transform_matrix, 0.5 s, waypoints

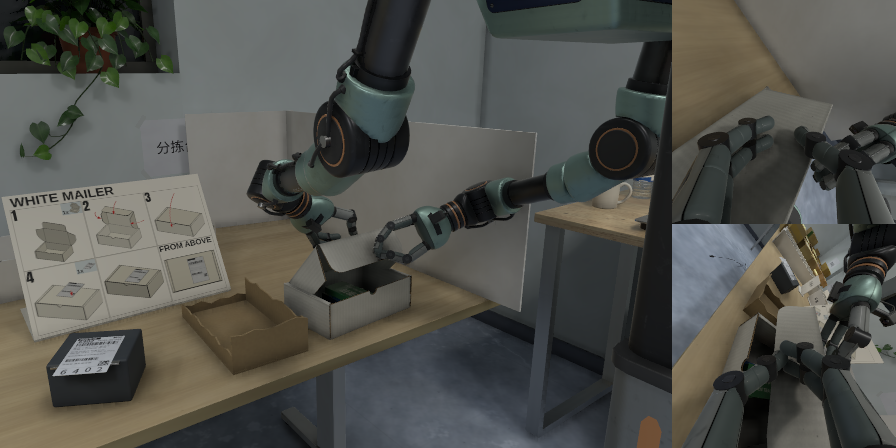R 478 -27 156, 34 86 -38, 59 13 80, 0, tips 0 -4 145, 12 4 147, -12 6 146. L 565 6 172, 17 -79 -59, -61 -55 57, 21, tips 0 20 146, 12 -18 146, -12 -19 146. Base. Camera -315 612 495, 80 -53 -27, -56 -83 -1
right matrix: -0.738 0.585 0.335 0.478 0.491 0.126 0.862 -0.027 0.462 0.801 -0.381 0.156; gripper: 0.000; thumb: 0.000 -0.004 0.145; index: 0.012 0.004 0.147; middle: -0.012 0.006 0.146
left matrix: 0.774 -0.609 0.174 0.565 -0.258 -0.554 -0.792 0.006 0.578 0.568 -0.585 0.172; gripper: 0.021; thumb: 0.000 0.020 0.146; index: 0.012 -0.018 0.146; middle: -0.012 -0.019 0.146
base: 0.000 0.000 0.000

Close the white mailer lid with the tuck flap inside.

right matrix: -0.854 0.398 0.336 0.484 0.450 0.240 0.860 -0.027 0.262 0.886 -0.384 0.117; thumb: 0.000 -0.003 0.144; index: 0.012 0.002 0.145; middle: -0.012 0.005 0.145
left matrix: 0.705 -0.678 0.209 0.549 -0.293 -0.546 -0.785 0.005 0.646 0.492 -0.584 0.162; middle: -0.012 -0.018 0.147
